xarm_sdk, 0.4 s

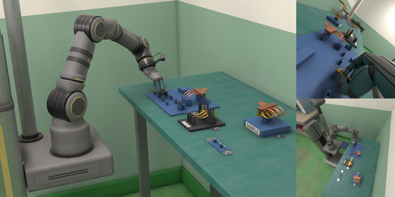R 431 118 814, 16 -18 -97, -10 -98 17, 0, tips 14 31 91, 16 47 92, 5 37 62. Base. Camera -163 -1524 1399, 30 90 -32, 94 -33 -5
arm.set_servo_cartesian([430.9, 118.1, 814.0, 170.3, -10.4, -4.3])
arm.set_gripper_position(0)
arm.move_thumb(14.5, 31.5, 90.9)
arm.move_index(15.5, 46.9, 92.5)
arm.move_middle(5.2, 36.5, 62.2)
base.move(0.0, 0.0, 0.0)

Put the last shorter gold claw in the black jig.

arm.set_servo_cartesian([431.2, 118.8, 819.6, 170.3, -10.1, -4.5])
arm.move_thumb(14.4, 33.3, 89.1)
arm.move_index(15.4, 45.1, 90.4)
arm.move_middle(5.2, 36.5, 59.2)
base.move(0.1, 0.2, 0.0)
